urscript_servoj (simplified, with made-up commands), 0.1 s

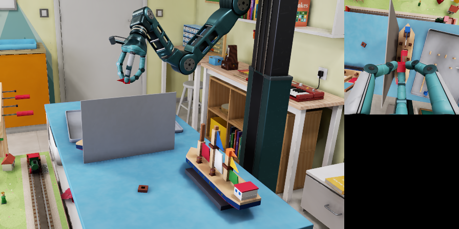R joints -18 39 103 37 -100 136, 561 229 290, 25 13 -96, -18 -97 -18, 17, tips 0 -18 151, 15 9 152, -12 7 151. Torso joints 721. Base. Camera 690 1544 624, -21 -92 -34, -98 21 3
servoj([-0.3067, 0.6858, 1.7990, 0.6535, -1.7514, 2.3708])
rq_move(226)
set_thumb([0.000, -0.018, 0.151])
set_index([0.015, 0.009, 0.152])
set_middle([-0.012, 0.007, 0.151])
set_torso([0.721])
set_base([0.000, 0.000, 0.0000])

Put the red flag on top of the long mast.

servoj([-0.3955, 0.6935, 1.8295, 0.7190, -1.8133, 2.3552])
rq_move(252)
set_thumb([0.001, -0.007, 0.146])
set_index([0.004, -0.004, 0.144])
set_middle([-0.011, 0.005, 0.150])
set_base([0.000, 0.000, 0.0001])
